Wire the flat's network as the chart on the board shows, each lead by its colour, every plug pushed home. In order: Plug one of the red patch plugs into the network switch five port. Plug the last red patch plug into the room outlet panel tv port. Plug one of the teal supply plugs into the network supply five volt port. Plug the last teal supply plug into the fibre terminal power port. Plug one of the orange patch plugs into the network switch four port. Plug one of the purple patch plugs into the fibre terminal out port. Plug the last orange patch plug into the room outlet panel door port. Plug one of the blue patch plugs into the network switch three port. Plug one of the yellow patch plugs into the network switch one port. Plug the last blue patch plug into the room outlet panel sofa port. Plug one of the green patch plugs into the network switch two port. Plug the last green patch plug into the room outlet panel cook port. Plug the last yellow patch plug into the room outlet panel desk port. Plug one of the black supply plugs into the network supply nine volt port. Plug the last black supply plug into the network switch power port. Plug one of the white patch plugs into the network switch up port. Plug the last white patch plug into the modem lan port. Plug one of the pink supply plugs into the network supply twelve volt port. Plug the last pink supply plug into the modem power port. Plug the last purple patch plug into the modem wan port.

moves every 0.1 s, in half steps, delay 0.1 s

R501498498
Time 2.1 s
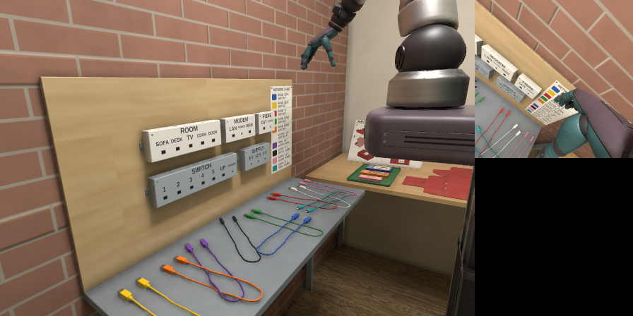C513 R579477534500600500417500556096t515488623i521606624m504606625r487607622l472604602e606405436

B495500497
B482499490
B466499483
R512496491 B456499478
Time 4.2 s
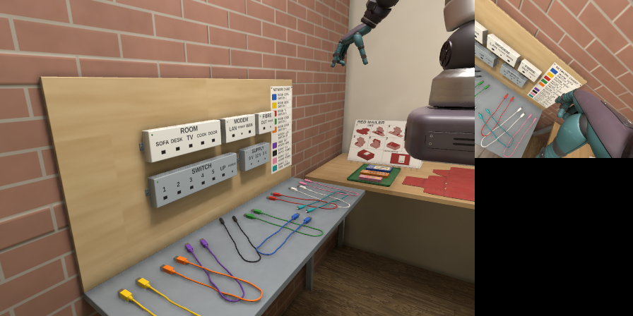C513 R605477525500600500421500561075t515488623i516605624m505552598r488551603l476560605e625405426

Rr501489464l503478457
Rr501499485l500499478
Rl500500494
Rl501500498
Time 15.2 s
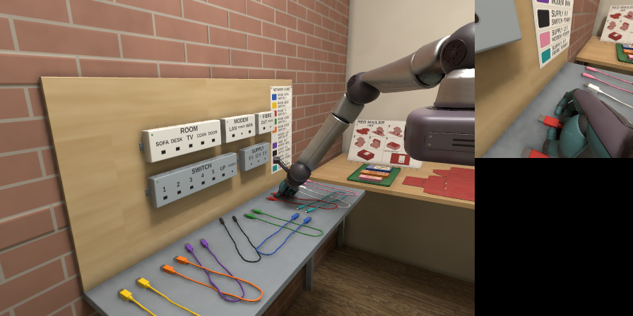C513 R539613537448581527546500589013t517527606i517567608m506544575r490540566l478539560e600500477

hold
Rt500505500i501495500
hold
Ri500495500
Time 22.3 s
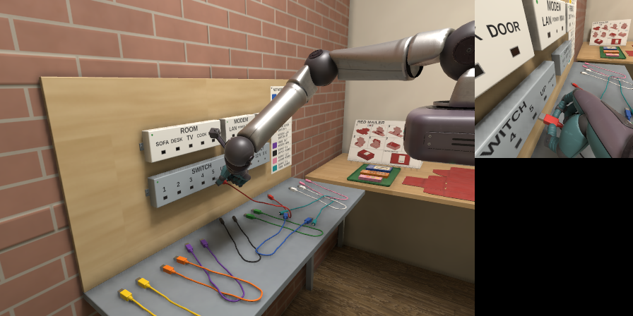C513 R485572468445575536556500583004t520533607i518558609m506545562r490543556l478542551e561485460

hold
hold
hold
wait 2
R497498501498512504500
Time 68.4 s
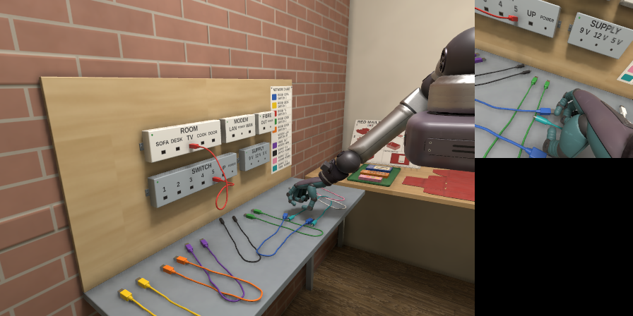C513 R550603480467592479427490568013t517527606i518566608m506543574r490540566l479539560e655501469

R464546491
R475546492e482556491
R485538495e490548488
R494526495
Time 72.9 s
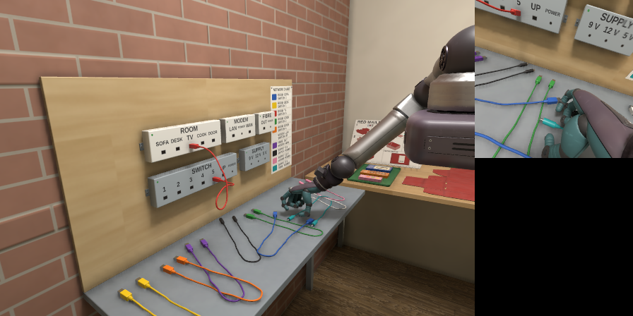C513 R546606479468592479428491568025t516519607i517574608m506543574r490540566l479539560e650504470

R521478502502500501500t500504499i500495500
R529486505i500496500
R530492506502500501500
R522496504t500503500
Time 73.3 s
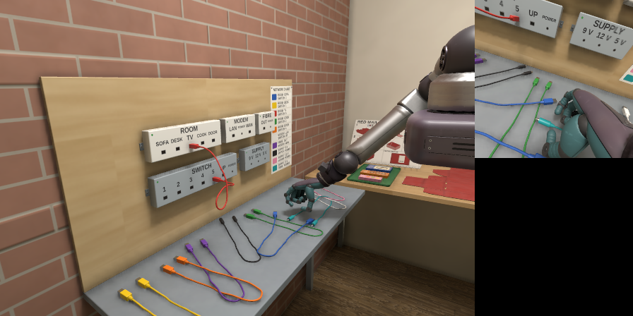C513 R549603480467592479428490568018t516523606i517568608m506543574r490540566l479539560e653502470

Rt501503500
Rt500501500i500498499
Rt501505498i501493497m500500498r500500498l500500498
R501500498t500502499i500497499m500501500r500500499l500500499
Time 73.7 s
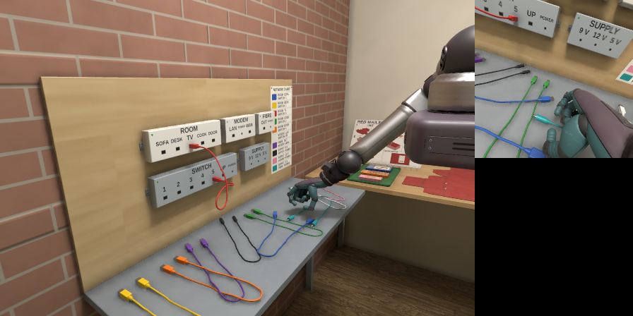C513 R551603480467592480428489568013t517526606i518565607m506543574r490540566l479539559e656502468

Rt500501501i499502501
Ri499504502m500500501r500500501l500500501
hold
R493506496499500497500t500497500i500503500
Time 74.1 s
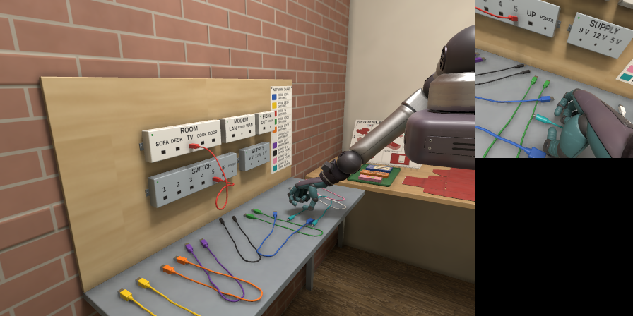C513 R551603480467592479428489568013t517527607i517567608m506543574r490540566l478539559e656502468

R478518496495500493500
R465530494490500488500
R461540494488500488500
R467542495490500488500
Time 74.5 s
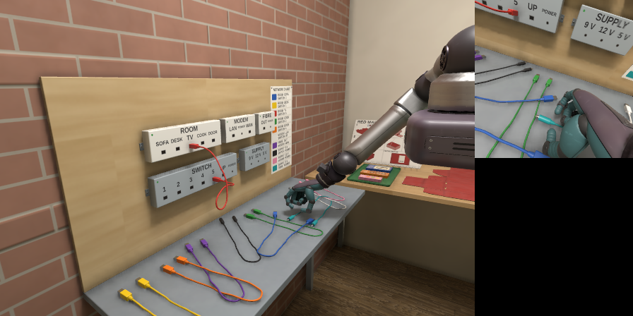C513 R547607480471593476427496568016t517525606i517569608m506543574r490540566l478539560e647500473

R478540496
R488530497
R497518496
hold
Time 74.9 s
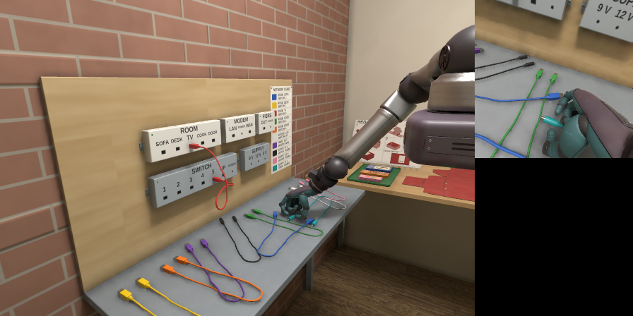C513 R544612479474593473427500569016t517525606i517569608m506543574r490540566l478539560e640502474

hold
hold
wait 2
Rt500505500i500495500
hold
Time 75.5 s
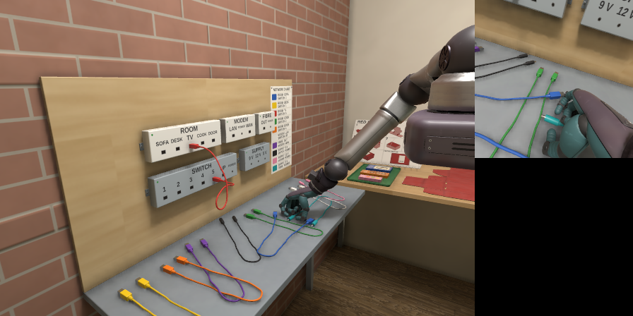C513 R544613479474593473427500569015t517526606i517568608m506543574r490540566l478539560e640502474

Ri500495500
Ri501495500
Rt501501500i501495500
Rt501502500i501495500
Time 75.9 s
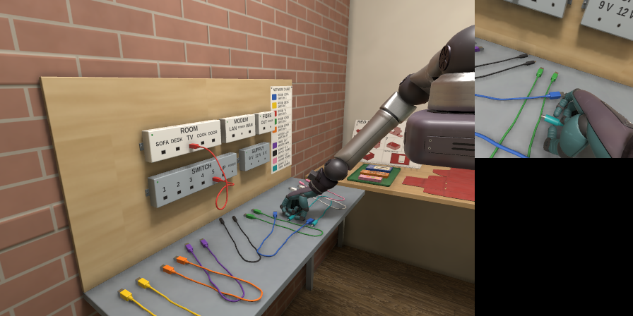C513 R544613479474593473427500569007t517530606i518562608m506543574r490540566l478539560e640502474

Rt500503500i500495500
Rt500504500i500495500
Rt500504500i501495500
Rt500502500i500499500
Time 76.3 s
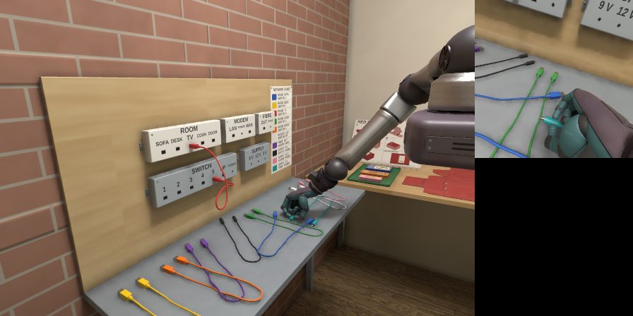C513 R544613479474593473427500569002t518533607i519557609m506543574r490540566l478539560e640502474

Rt500505497i501494496m500500499r500500499l501500499
Rt501511493i502488492m500500497r500500497l501500497
Rt502516490i504484488
Rm500500497r500500497l500500497
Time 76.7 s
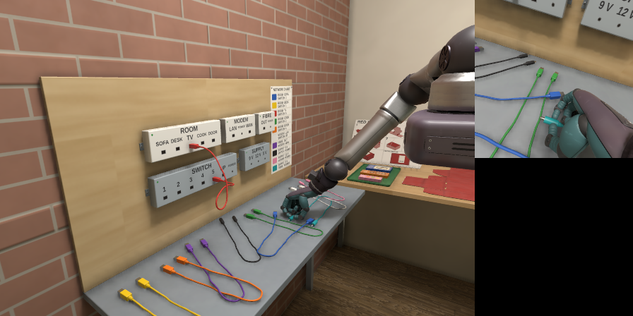C513 R544613479474593473427500569000t518534606i520556608m506543571r490540564l479539557e640502474

Rt501513493i501486491m500500497r500500497
Rt501508496i502490495m500500497r500500497l501500498
Rt501507497i502491496m500500497r500500497l501501498
Ri501491495m500500497r500500497l500501498
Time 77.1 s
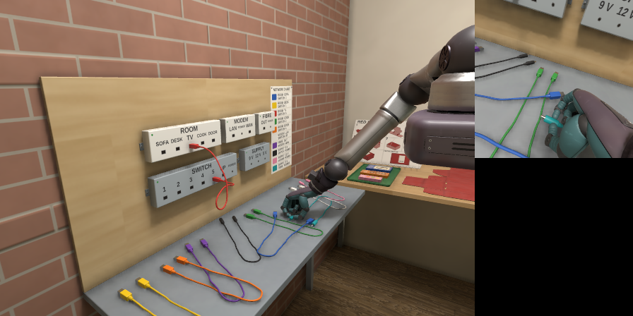C513 R544613479474593473427500569000t518534606i519556608m506543568r491540560l479540554e640502474

Rm500500497l500500498
Rm500500497r499501498l500500498
hold
Rt500508496m500501498l500501499
R501484498t501512494i503488492r500501499
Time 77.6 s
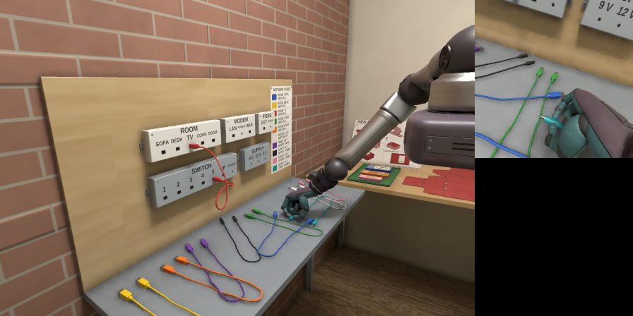C513 R544613479474593473427500569000t518534606i518556608m506543564r490541557l479540552e640502474

R502462501i503487492m500502499l500501499
R511432510t501513493r500501499
R523406522500502500500r500502499
R540392542500504500500
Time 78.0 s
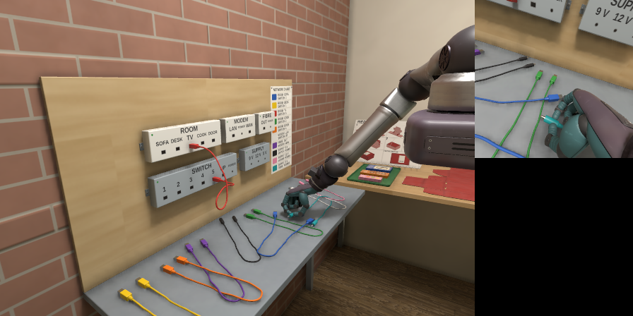C513 R545607480474593473427500569001t518534606i518556608m506545562r490542556l478542551e641494475

R555390560500506500500
R569394574497508501500
R574396581497510501500
R578398585499514502500
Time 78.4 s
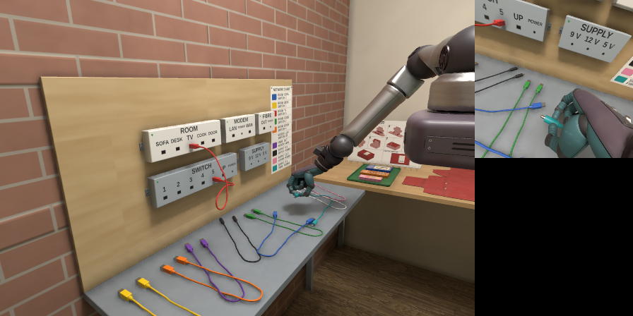C513 R553590489473593474430500571001t518534606i518556608m506545562r490543556l478542551e648477473

R578398585499518502500
R579400583499520502500
R579398583499520502500
R579398583499522502500
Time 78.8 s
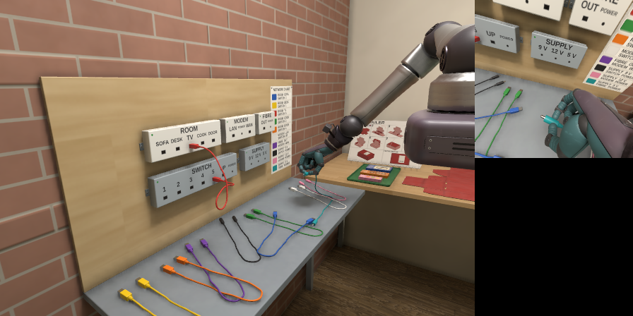C513 R565575503470592476436500577001t518534606i518556608m506545562r490543556l478542551e655463467

R579398584499522502500
R578398583497524501500e507418459
R578398583499524502500e499422462
R570392579499524502500e491420460
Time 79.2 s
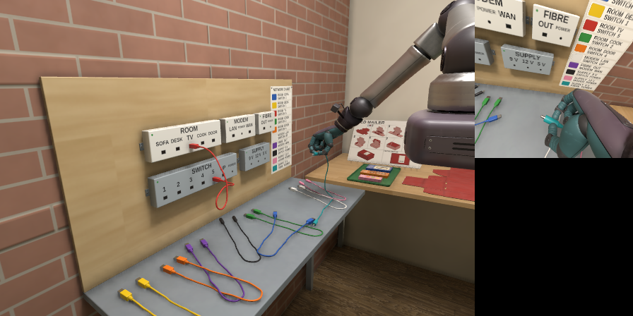C513 R577559516467592479446500584001t518534606i518556608m506545562r490543556l478542551e657450460

R562382573500522500500e484420459
R547372563499522502500e475416456
R534362553499524502500e464410451
R516354539499524502500
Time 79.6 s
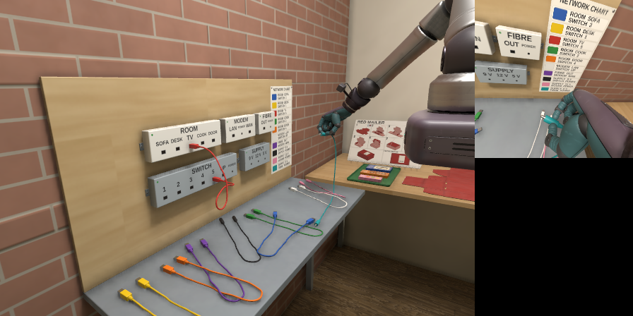C513 R587541528464592483457500590001t518534606i518556608m506545562r490543556l478542551e654438453

R503350526499524502500
R490346515499522502500t501514493i503485490
R482346509499522502500t501516491i504483488
R480346508499524502500t502519489i505481486
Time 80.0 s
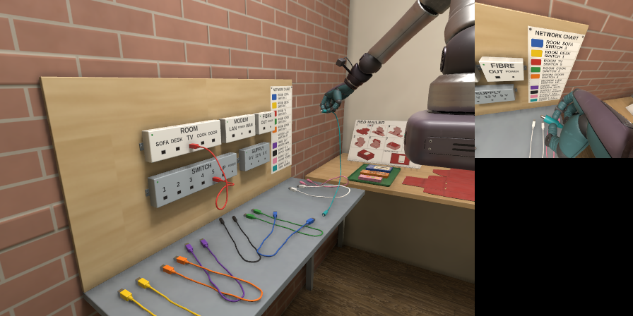C513 R587518533461591487469500595001t518534606i519556608m506545562r490543556l478542551e645423444

R477346506502524501500t502522486i505479483
R476346504502524501500t502521487i505480484
R472348502501522503500t501516491i504483488m500500499r499501499l500501499
R460352496499522502500t501512494i503487491
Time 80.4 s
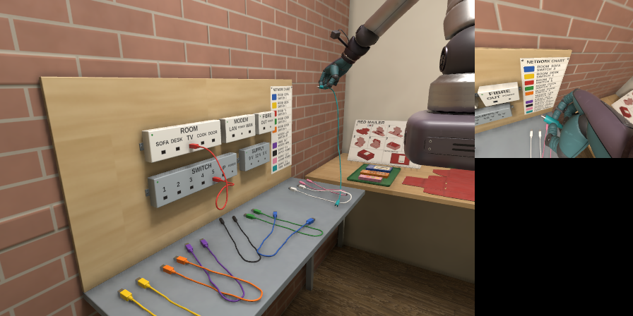C513 R584495535459591492482500598001t518535606i519556608m506545562r490543556l478542551e633412433

R443364485499522502500t501513493i503485490
R416386472499524502500t501516491i504483488
R394414457501524503500t502519489i505481486m500500501l500499501
R378446445501524503500t502521486i505479483
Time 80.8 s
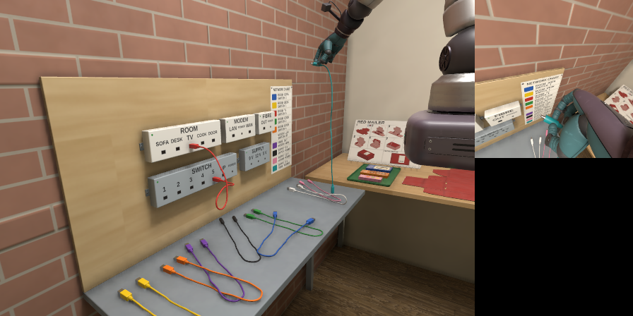C513 R574475533457590497494500600001t518534606i519556608m506545562r489544555l478543550e622406424

R368472437501524503500t502521487i505479484
R371500432501524503500t501516491i504483488m500500499l500501499
R380530428501522503500t501512494i503487491
R408564428501522503500l501500500
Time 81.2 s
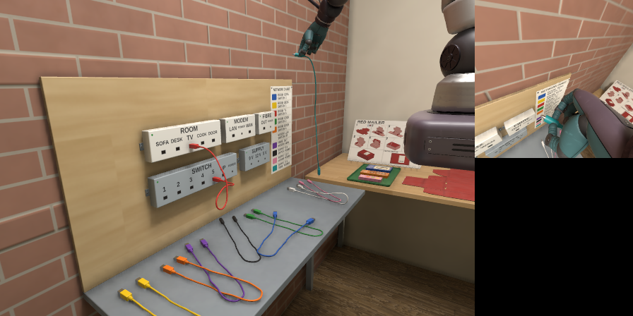C513 R554471524456590503507500600001t518534606i519556609m506545562r489544555l477542550e612403416

R446596433501524503500m500500501
R487620445501524503500
R520634454501524503500
R539640461499524502500
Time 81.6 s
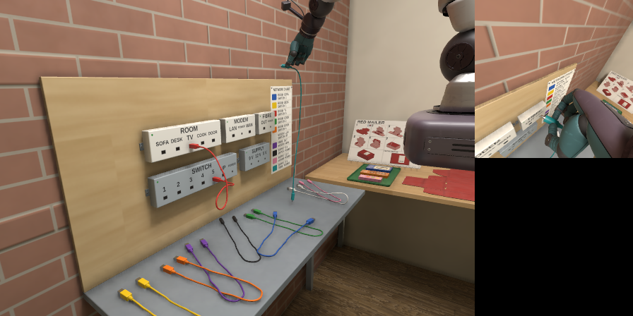C513 R545486515456590509519499598001t518534606i519556609m506545562r489544555l478542550e604403413

R548642466499524502500
R550638467499522502500
R547630467499520502500
R546624469501520503500e332564480
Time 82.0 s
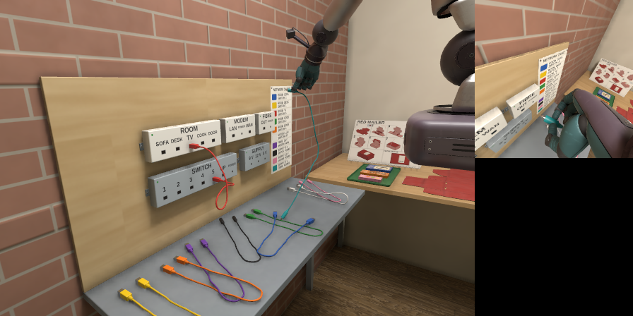C513 R552508510457589514531500595001t518534606i519556609m506545562r489544555l478542550e589406413

R546626474501522503500e312590479
R546630478502524501500e307618485
R543634485504524502500e321640497
R539638493504524502500e342654509
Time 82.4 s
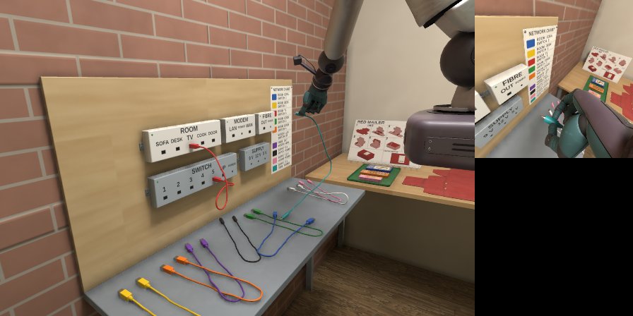C513 R558529506458589518541501591001t518534606i519556609m506545562r489544555l478542550e560422412

R530642503504524502500e366664519
R515644514502522501500e390666524
R491640531502520501500
R466630546502518501500
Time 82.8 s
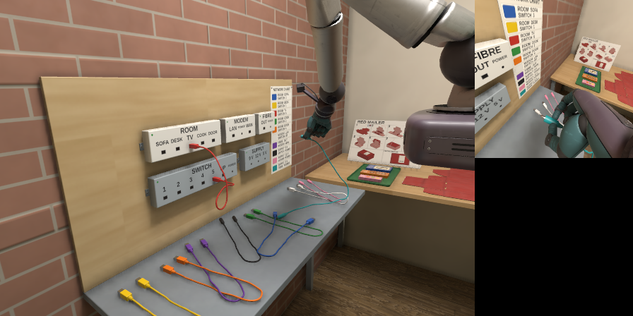C513 R562551507460588525552500585001t518534606i519556609m506545562r489544555l478542550e542447415

R439610561502516501500t501514492i504485489r500499501
R419588569500514500500t501517491i504482487
R407566572500510500500t502520488i505480484
R407546570t502522486i505478482
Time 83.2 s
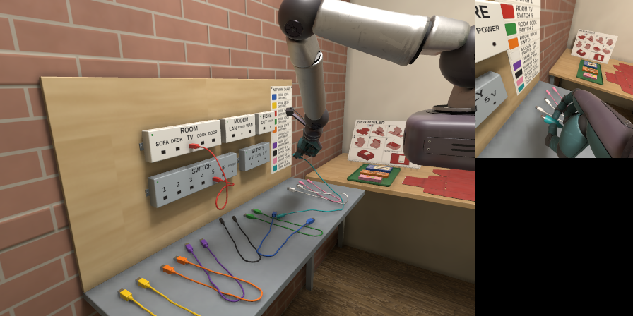C513 R552568517462588528559500581001t518534606i519556609m506545562r489543556l478542551e537463420

R415528565500504500500t503524484i506476480
R425516557t503526482i506475478
R438506550t503524484i506477480r500500499
R452502539t502519488i505480484m500500499r500501498l500500499
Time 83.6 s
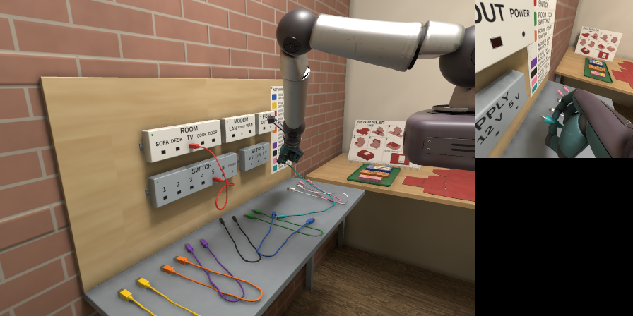C513 R539573527462588529561500579001t518535606i519556609m506545562r489543556l478542551e538468426

R470498525t502515492i504483488m500501498l500501499
Rt501512494i503486490m500500499
Rl501500500
R500498500m500499501r500500501l501499501
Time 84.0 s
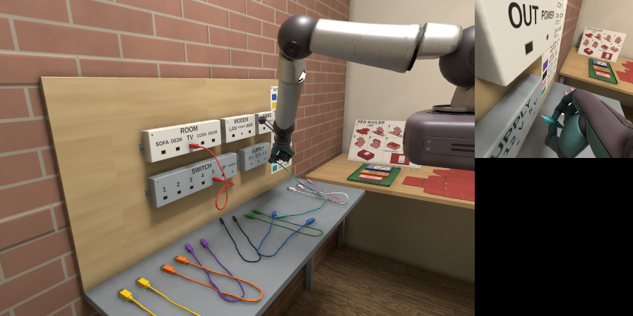C513 R534573531462588529561500579001t518534607i519555609m506546561r490544554l477543549e538469428

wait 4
R504500500
hold
hold
hold
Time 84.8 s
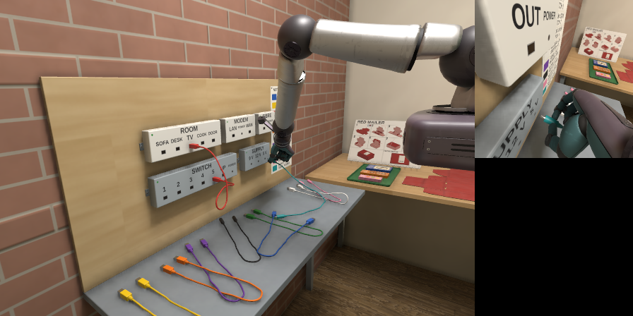C513 R534573531462588529561500579001t518534607i519555609m506545562r490544556l478542550e538469428

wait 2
R497496505501500503500
R491494509
R488494512
R488496510
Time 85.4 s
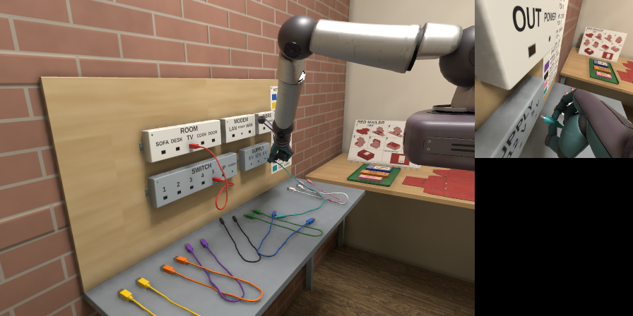C513 R533573532462587530561500579001t518534607i519555609m506545562r490544556l478542550e539469429

R492498507
R496500505
R498500504
R499498502
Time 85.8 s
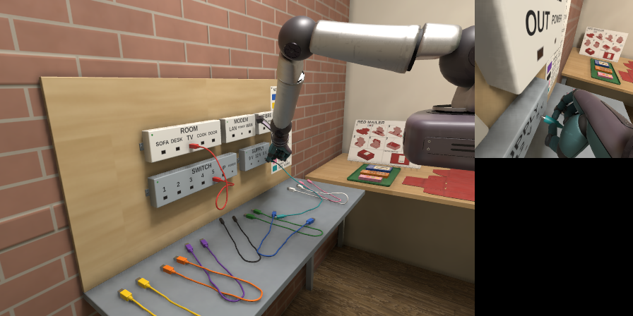C513 R531573533462587530561500579001t518534607i519555609m506545562r490544556l478542550e539469429

hold
hold
hold
Rt502514493i503485489m500500501
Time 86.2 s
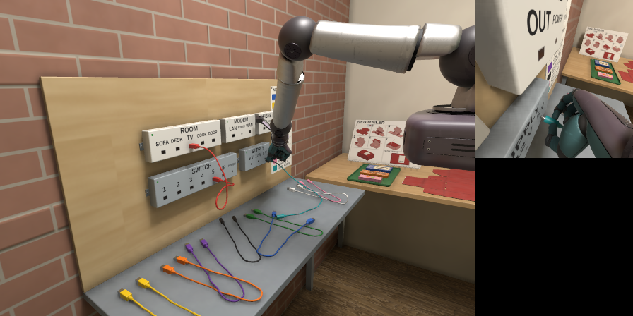C513 R531573533462587530561500579001t517534607i519555609m506545562r490544556l478542550e539469429

Rt502516492i503484488
R500498500t502517490i504482486
Rt502513494i503486490m500500499
Rt502514493i503485489
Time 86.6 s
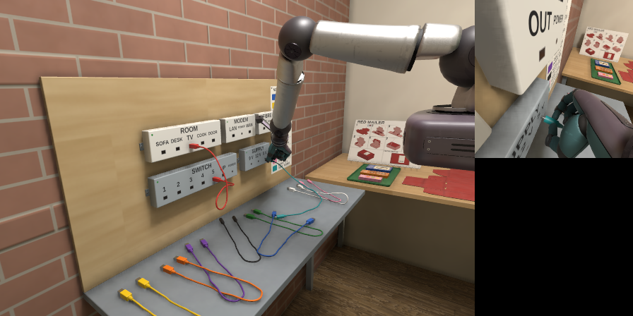C513 R531573533462587530561500579001t517534607i519555609m506545563r490544556l478542550e539469429

Rt502516491i504483487
R500496500t503520488i505480484m500500501
R500492500t503523485i505478481
R499490502t504525483i506476479
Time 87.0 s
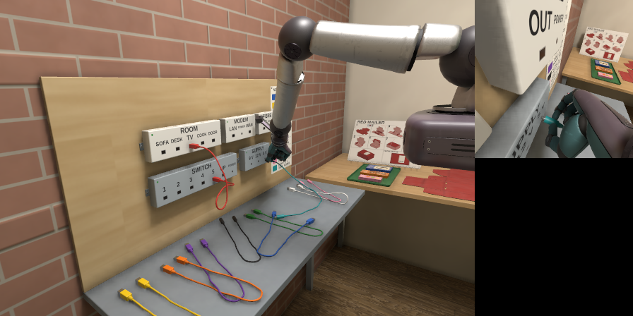C513 R531573533462587530561500579001t517534607i519555609m506545563r490544556l478542550e539469429

R498488504t504526482i506475477
R496486505
R493486505
R491490505
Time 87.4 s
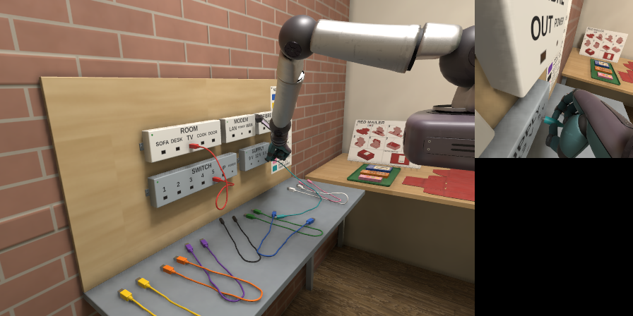C513 R531572534462588529561500579001t516535607i519556609m506545563r490544556l478542550e539468430

R488492505
R486494506
R485496508
R483496507
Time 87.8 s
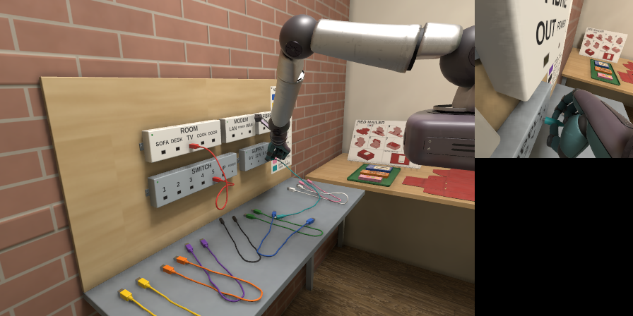C513 R530571534462588530561500579001t515535606i519556609m506545563r490544556l478542550e539469430

hold
hold
hold
hold
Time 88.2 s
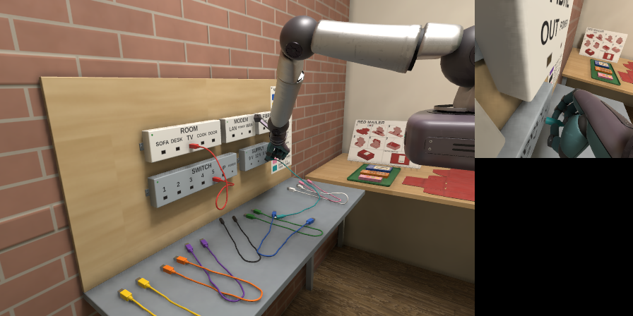C513 R530572535462588530562500579000t514535606i519556609m506545563r490544556l478542550e539469430

hold
hold
hold
Rt508525483i507475477
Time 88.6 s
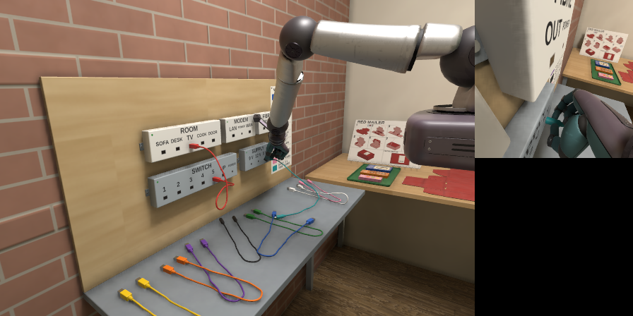C513 R529572535462588530561500579000t515535606i519556609m506545563r490544556l478542550e539469430

hold
Rt507521487i506478482
R499496502t503509496i502490494
R504498500t500499500i500501500
R507498499t500497500i500503500
